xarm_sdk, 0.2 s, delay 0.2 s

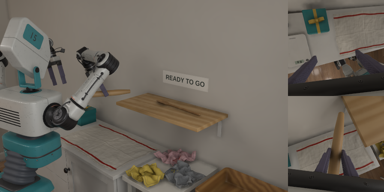R 461 -140 363, 35 -25 -90, -67 -74 -6, 33. L 484 259 369, 2 -27 -96, -26 -93 25, 128. Base. Camera -827 -1206 839, 81 51 -29, 53 -85 -1
right.set_servo_cartesian([460.8, -139.8, 363.4, -176.4, -25.3, -43.5])
right.set_gripper_position(220)
left.set_servo_cartesian([484.4, 259.5, 369.2, 165.2, -5.2, -14.1])
left.set_gripper_position(850)
base.move(0.0, 0.0, 0.0)

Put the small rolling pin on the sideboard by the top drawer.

right.set_servo_cartesian([475.2, -76.6, 312.2, -177.1, -25.0, -30.1])
right.set_gripper_position(154)
left.set_servo_cartesian([484.3, 259.3, 369.3, 165.1, -5.2, -14.1])
base.move(0.0, 0.1, 0.0)
